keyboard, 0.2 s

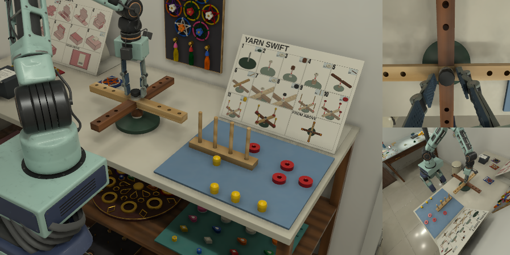R -188 699 1340, 1 100 1, 95 0 -32, 46. Base. Camera 1610, 0 54 84, 100 0 0

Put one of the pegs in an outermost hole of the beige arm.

> d14 r19 s11 q1 x22
